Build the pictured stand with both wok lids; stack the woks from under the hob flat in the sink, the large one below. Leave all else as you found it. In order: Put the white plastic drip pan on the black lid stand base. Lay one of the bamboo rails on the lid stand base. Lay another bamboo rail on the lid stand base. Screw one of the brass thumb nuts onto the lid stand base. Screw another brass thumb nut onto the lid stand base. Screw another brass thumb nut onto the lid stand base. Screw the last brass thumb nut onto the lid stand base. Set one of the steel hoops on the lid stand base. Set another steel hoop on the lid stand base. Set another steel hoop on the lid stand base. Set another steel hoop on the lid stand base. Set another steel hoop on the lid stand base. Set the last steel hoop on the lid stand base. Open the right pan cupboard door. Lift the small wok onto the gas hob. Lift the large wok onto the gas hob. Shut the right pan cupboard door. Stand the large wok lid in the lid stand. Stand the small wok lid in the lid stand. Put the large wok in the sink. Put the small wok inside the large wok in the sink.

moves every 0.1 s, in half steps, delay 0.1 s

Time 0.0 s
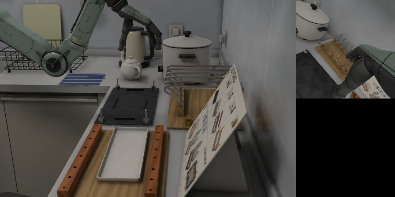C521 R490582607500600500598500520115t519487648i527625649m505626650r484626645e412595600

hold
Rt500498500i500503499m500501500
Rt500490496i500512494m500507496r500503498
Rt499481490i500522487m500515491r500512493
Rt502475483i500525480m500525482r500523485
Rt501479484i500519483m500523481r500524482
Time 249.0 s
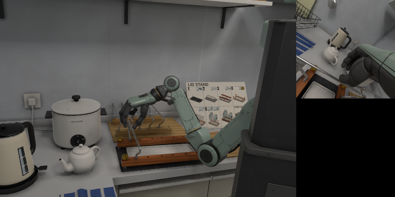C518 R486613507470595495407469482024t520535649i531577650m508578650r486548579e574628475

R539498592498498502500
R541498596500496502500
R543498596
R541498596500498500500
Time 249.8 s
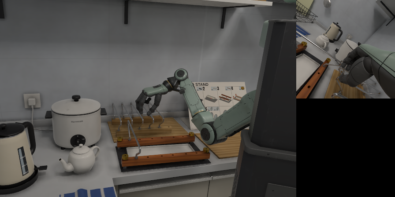C518 R504612548468594492408467478024t520535649i531577650m508578650r486548579e580616498

R541498596500498500500
R541498596502498500500
R541498594502498502500
R539496588
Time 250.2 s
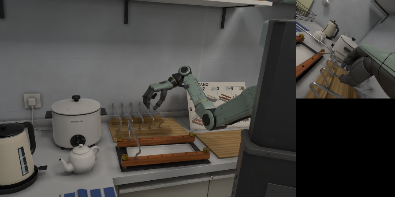C518 R513611569468594491409466476024t520535649i531577650m508578650r486548579e584605511

R535496582502498500500
R531510572
R525530558500500500500
R516530536
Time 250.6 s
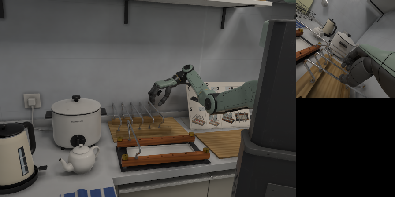C518 R520613586467594490410465474024t520535649i531577650m508578650r486548579e587590523

R506514514
hold
hold
hold
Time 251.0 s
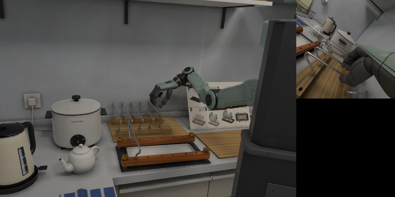C518 R521615589467594490410465475024t520535649i531577650m508578650r486548579e588586526

R498502500
R494514500
R490526500502498500500
R490530498
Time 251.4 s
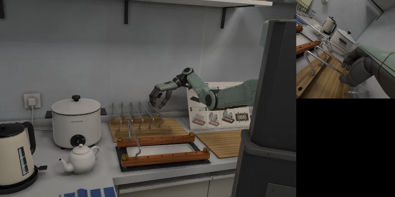C518 R520618589467594491410466475024t520535649i531577650m508578650r486548579e588586525

R492524498
R496514498
hold
hold
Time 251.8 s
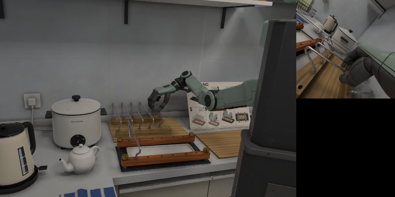C518 R519622589467594491410466474024t520535649i531577650m508578650r486548579e587586525

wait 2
Rt500503500i500495500m500496500
Rt500505500i500493500m500495500
Ri500493499m500495500
Rt500505500i500493499m500495500
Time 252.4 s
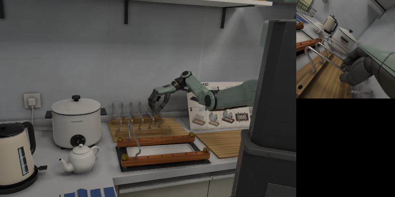C518 R519622589467594491410466474016t520538649i531572651m508574650r486548579e587586525

Rt500504500i500494500m500495500
Rt499504500m500495500
R500500500t499505500i500495500m500495500
Rt499500500i500500499m500495500
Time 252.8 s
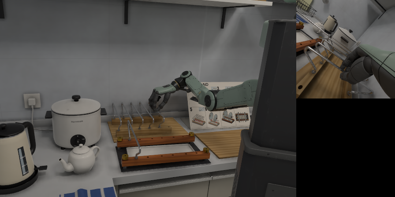C518 R519622589467594491410466474006t520542649i531567651m508568650r486548579e587586525

Rm500497500
Rt501511497i498493498m500496498r500500499
Rt503522493i497488497m499493496r501500496
Rt503528489i497485495m499490494
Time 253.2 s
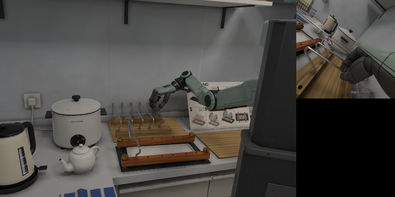C518 R519622589467594491410466474004t519543649i531565650m508565650r486548579e587586525

Rr500500496
Rt503527490i497485494m499489494r500500497
Rt503526490r500500497
Rr500501497
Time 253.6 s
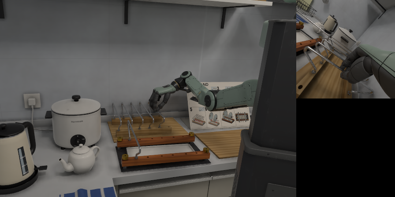C518 R519622589467594491410466474002t519544649i531564651m508565650r487548574e587586525

Rr500501497
hold
Rr500501497
hold
R500490500
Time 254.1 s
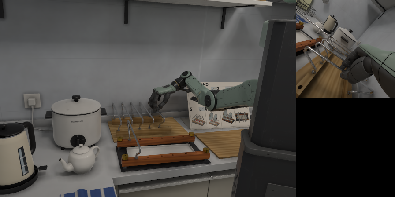C518 R519622589467594491410466474002t519544649i532564651m507565650r487550569e587586525

R500476500r500502498
R500464500
R502462498
R502462500
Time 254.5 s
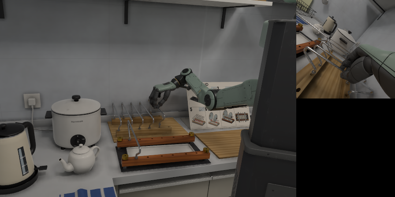C518 R519617589467594491410466474002t519544649i532564651m507565650r487552567e587586525

R500462500
R500470500
hold
hold
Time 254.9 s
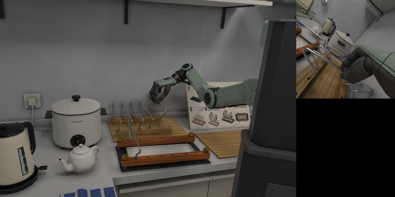C518 R519610589467594491410466474001t519544649i531564650m507565650r487552567e587584526

hold
hold
R504484478t503525491m500490495
R508472454t503522492i496487495m500491496
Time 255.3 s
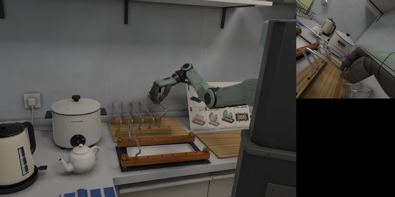C518 R519610589467594491410466474001t519544649i531564650m508565650r487552567e587584526

R511478438500502500500t503521493m500492496
R513488428t503520493i497488495
R513494424498500500500i498489495m499492496
R513496418t503519494
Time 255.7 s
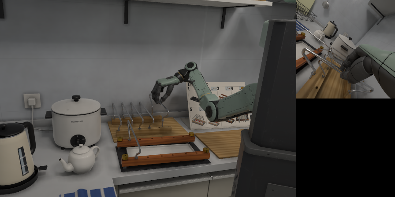C518 R521606575467594492409466475002t519544649i531563650m509565650r487552567e588597519

R515496410498500500500i497490496
R517496400
R517496394498500498500m499493497
R517496392496502498500
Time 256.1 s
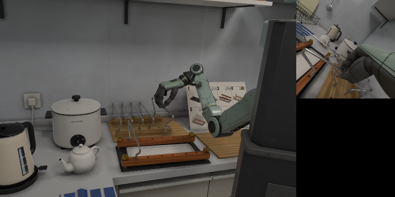C518 R525606555467594493409466476002t519544649i530564650m508566650r487552567e590612507

R513494390
R503494390
R485494392498500500500
R463492398498502500500
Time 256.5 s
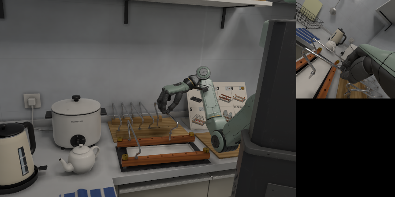C518 R527605531468594493409467477002t519544649i530564650m508566650r487552567e592623494

R441492411496502498500
R421492425496502498500
R409494439498504500500
R420512455
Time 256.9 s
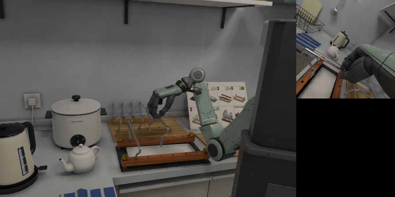C518 R513603512469595492408468480002t519544649i530564650m508566650r487552567e586627484

R444542473
R470546486
R490524496
R500504500500502500500
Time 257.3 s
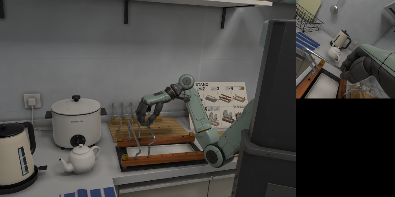C518 R502611506468595492407468481002t519544649i530564650m508566650r487552567e582630477

hold
Rt504518494i498489496
R500500502
R500502502502504500500
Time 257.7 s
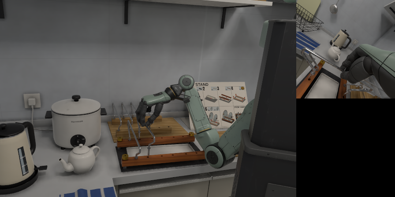C518 R502611506469595492407468482002t519544649i530564650m508566650r487552567e582630476

R502502500502506500500
R502502498502506500500
R502500500502506500500
hold
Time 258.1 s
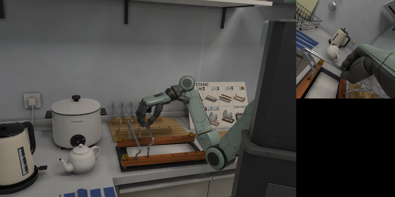C518 R502612507468595495406468485002t519544649i531564650m508566650r487552567e583631474

hold
hold
R500504498500498498500
R500508498498498496500
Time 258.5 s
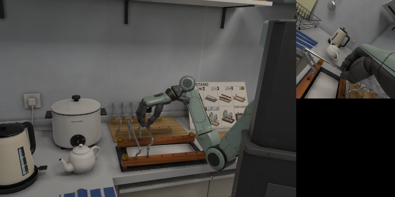C518 R502612507468595495406468485002t519544649i531564651m508566650r487552567e583631474

R500510498
R500510500
R500506500
hold
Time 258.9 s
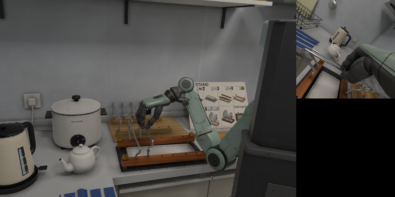C518 R502614507470595494406469485002t519544649i531564650m508566650r487552567e583632474

hold
hold
R500512498t504524491i497486494m499489495
R500524498t505526490i497485493m499488494
R500530500t505526490i496484493
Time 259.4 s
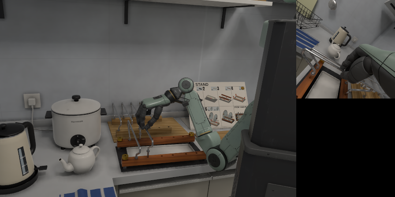C518 R502615506470595494406469485002t519544649i531564650m508566650r487552567e584632473

R500524502t503519492
R502522500t502519492i497490496
R502516500
R500508500t503519492
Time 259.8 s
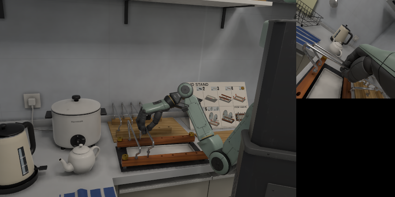C518 R502621506470595494406470485000t520551647i530560649m507560647r487552567e586634470

Rm500493497
hold
Ri497489495
Rt502520492m499493496
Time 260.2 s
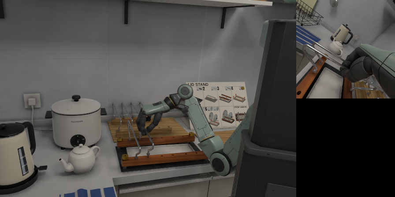C518 R502622507470595494406470485000t520552647i531561649m508560648r487552567e587634469

hold
hold
R500498498
Ri497488495
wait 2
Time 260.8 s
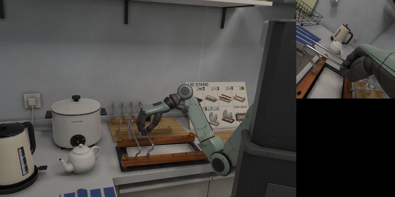C518 R502622506470595494406470485000t520552647i531560649m508560648r487552567e587634469

R502498500
Rt501510496i498494498m500496498
Rt500501500i499500500m500499500
Rt500499500i500501500m500501500
hold
Rt500500499i500501499m500501499
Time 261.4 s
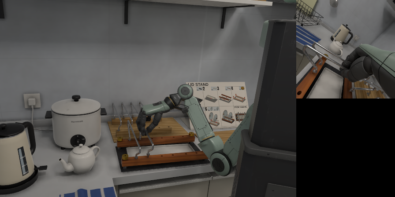C518 R502622506470595494406469485000t520550648i531562650m508560648r487552567e587634469

Rt499495500i500506500m500507501r500498505
Rt499490501i501510501m500511502r500496508
Rt499486501i500512500m500514501r500497509
Rt500489501i499510500m500511501r500499507
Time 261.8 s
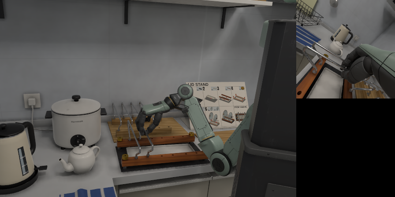C518 R502622506470595494406469485003t520545648i532567650m508567649r487550571e587634469

Rr500500505
Rt500498500
hold
hold
